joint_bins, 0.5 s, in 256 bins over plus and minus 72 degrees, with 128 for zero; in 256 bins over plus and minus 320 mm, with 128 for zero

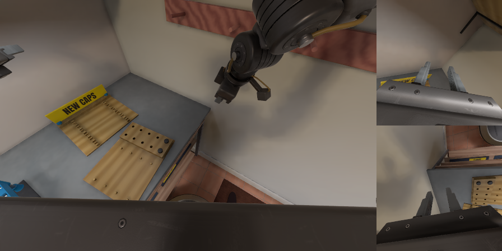R joints 130 18 -106 129 -67 2 135, 482 -91 307, 41 8 -91, -83 43 -34, 33. L joints 130 93 -102 129 -59 -39 -35, 524 575 414, 93 27 -26, 34 -88 33, 44. Torso joints 727. Base. Head 1 54. Camera 130 20 614, 58 0 -82, 2 -100 1

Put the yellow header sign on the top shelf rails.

127 130 127 128 128 128 126 77 128 126 128 129 127 127 130 101 128 128 128 125 128 128
